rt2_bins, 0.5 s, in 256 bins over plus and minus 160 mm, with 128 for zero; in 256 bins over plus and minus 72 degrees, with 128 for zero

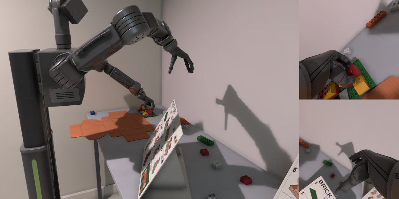R 556 -112 409, 0 0 -100, 100 0 0, 81, tips 13 -10 103, 18 89 104, 3 90 105, -11 90 102, -24 88 86. L 552 434 43, 2 -1 -100, -99 -11 -2, 25, tips 11 -19 104, 19 -57 105, 3 -57 104, -9 -36 47, -18 -35 43. Base. Camera 150 -1095 570, 25 93 -27, 97 -26 0

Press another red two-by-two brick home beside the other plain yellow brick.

0 129 128 128 128 128 128 0 128 128 128 128 128 128 128 128 128 128 128 128 128 128 128 129 128 134 128 128 128 151 126 149 133 129 115 131 127 116 131 128 128 128 128 128 128 128 128 128
